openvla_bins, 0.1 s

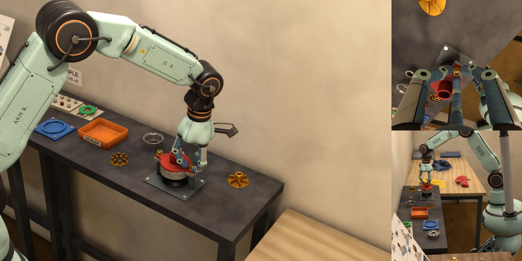R -9 88 1311, -11 83 55, -55 41 -73, 19, tips 0 -18 146, 15 9 146, -15 9 146. Base. Camera 855, 5 -85 -53

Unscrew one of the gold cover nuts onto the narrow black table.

128 128 128 128 128 128 33 128 130 128 126 127 128 129 127 128 128 128 128
